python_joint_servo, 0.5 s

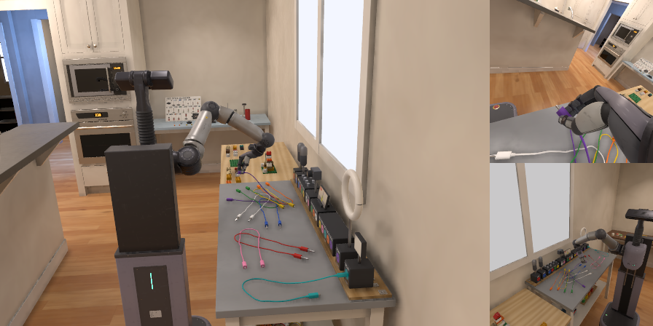R joints 133 14 -73 106 -120 100 48, 269 -384 997, -25 33 -91, 80 60 0, 7, tips 14 30 104, 15 51 106, 3 49 104, -10 44 101. Torso joints 749. Base. Camera -1514 -333 1582, 96 -4 -29, -5 -100 -4
arm.servo_j([2.320, 0.243, -1.270, 1.851, -2.095, 1.740, 0.840])
arm.gripper.move(0.007)
arm.move_thumb(0.014, 0.030, 0.104)
arm.move_index(0.015, 0.051, 0.106)
arm.move_middle(0.003, 0.049, 0.104)
arm.move_ring(-0.010, 0.044, 0.101)
torso.move(0.749)
base.move(0.000, 0.000, 0.000)

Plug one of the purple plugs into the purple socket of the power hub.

arm.servo_j([2.397, 0.281, -1.307, 1.760, -2.392, 1.841, 0.707])
arm.gripper.move(0.000)
arm.move_thumb(0.016, 0.056, 0.092)
arm.move_index(0.016, 0.033, 0.098)
arm.move_middle(0.004, 0.043, 0.101)
arm.move_ring(-0.010, 0.042, 0.100)
